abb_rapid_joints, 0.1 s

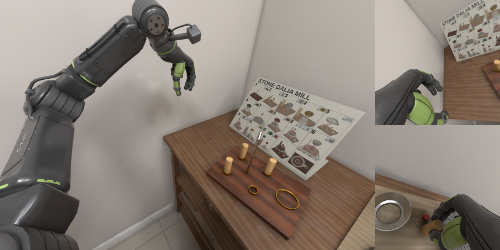R joints 81 74 -83 85 53 -74 72, 511 -556 74, 0 0 -100, 58 -82 0, 15, tips 15 31 123, 24 60 125, 5 61 125, -10 40 61, -21 40 54. L joints 104 53 -67 93 79 -94 33, 525 278 325, 0 1 -100, -100 9 0, 40, tips 15 -19 124, 24 -74 125, 6 -74 125, -10 -40 66, -21 -39 59. Torso joints 361. Base. Head 28 36. Camera 100 40 526, 72 38 -58, 47 -89 0
T_ROB_R: MoveAbsJ [80.8,73.8,-83.4,85.4,52.7,-74.1,72.0], vmax, fine, tool0;
T_ROB_R: g_MoveTo 14.5;
T_ROB_R: Set_thumb [15.3,31.1,123.4];
T_ROB_R: Set_index [24.1,60.3,124.9];
T_ROB_R: Set_middle [5.3,60.9,124.6];
T_ROB_R: Set_ring [-9.9,39.9,60.5];
T_ROB_R: Set_little [-20.7,39.8,54.4];
T_ROB_L: MoveAbsJ [103.9,52.9,-66.5,93.2,78.9,-93.8,32.5], vmax, fine, tool0;
T_ROB_L: g_MoveTo 40.0;
T_ROB_L: Set_thumb [15.2,-19.2,124.1];
T_ROB_L: Set_index [24.0,-74.0,125.3];
T_ROB_L: Set_middle [6.2,-74.4,125.3];
T_ROB_L: Set_ring [-9.6,-40.2,65.6];
T_ROB_L: Set_little [-21.5,-39.0,59.1];
Set_torso [360.9];
Set_base [0.0,0.0,0.0];
Set_head [27.7,35.6];

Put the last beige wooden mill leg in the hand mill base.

T_ROB_R: MoveAbsJ [82.7,74.3,-81.9,87.8,53.4,-77.6,71.1], vmax, fine, tool0;
T_ROB_R: g_MoveTo 0.4;
T_ROB_R: Set_thumb [18.3,58.1,112.4];
T_ROB_R: Set_index [21.1,45.3,119.9];
T_ROB_R: Set_middle [5.3,45.9,118.6];
T_ROB_R: Set_ring [-9.9,40.9,58.1];
T_ROB_R: Set_little [-20.8,39.7,52.8];
T_ROB_L: g_MoveTo 39.9;
T_ROB_L: Set_thumb [15.3,-18.7,124.1];
T_ROB_L: Set_index [24.1,-74.4,125.3];
T_ROB_L: Set_middle [6.2,-74.7,125.3];
T_ROB_L: Set_ring [-9.7,-40.1,65.5];
T_ROB_L: Set_little [-21.2,-39.1,58.8];
